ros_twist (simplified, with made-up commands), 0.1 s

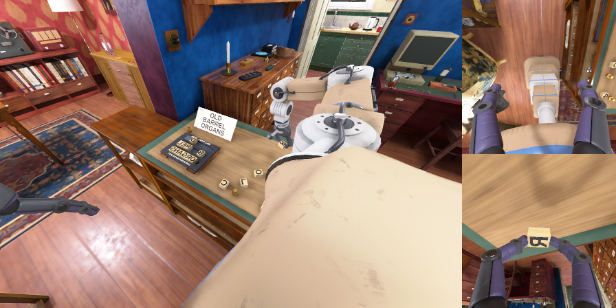R 148 -719 90, -16 -31 -94, 89 -45 0, 31, tips 0 -25 146, 0 23 146. L 346 30 339, 0 0 -100, 0 -100 0, 126, tips 0 75 146, 0 -74 147. Base. Head -58 45. Camera 60 -73 611, 37 -60 -71, -85 -53 0

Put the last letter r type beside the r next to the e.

right_twist: {linear: {x: 0.257, y: 0.152, z: 0.003}, angular: {x: 0.00, y: -0.02, z: 1.29}}
right_gripper: {position: 0.016}
right_thumb: {thumb_x: 0.000, thumb_y: 0.000, thumb_z: 0.000}
right_index: {index_x: 0.000, index_y: 0.000, index_z: 0.000}
left_twist: {linear: {x: 0.003, y: 0.000, z: -0.001}, angular: {x: 0.00, y: 0.00, z: 0.00}}
left_gripper: {position: 0.126}
left_thumb: {thumb_x: 0.000, thumb_y: 0.000, thumb_z: 0.000}
left_index: {index_x: 0.000, index_y: 0.000, index_z: 0.000}
cmd_vel: {linear: {x: 0.000, y: 0.000}, angular: {z: 0.00}}
head: {pan: 0.00, tilt: 0.00}
